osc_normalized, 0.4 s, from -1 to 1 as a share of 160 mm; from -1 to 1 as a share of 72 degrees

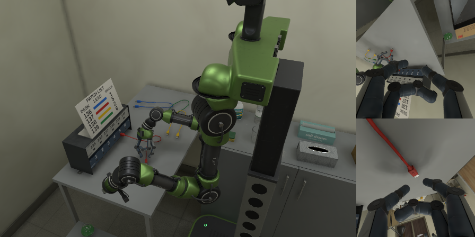R 491 17 955, -24 58 -78, -97 -14 19, 4, tips 0 -21 145, 12 23 147, -12 -21 97. L 431 343 1107, 35 -50 -79, 57 78 -24, 5, tips 0 21 146, 12 -23 146, -12 22 97. Base. Camera -89 918 1998, 31 -74 -60, -92 -39 0

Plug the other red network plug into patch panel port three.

[-0.001, 0.001, -0.001, 0.001, -0.005, -0.001, 0.94, 0.000, 0.000, 0.000, 0.000, 0.000, 0.000, 0.000, 0.000, 0.000, 0.000, 0.000, 0.000, 0.000, 0.000, 0.000, 0.93, 0.000, 0.000, 0.000, 0.000, 0.000, 0.000, 0.000, 0.000, 0.000, 0.000, 0.000, 0.000]
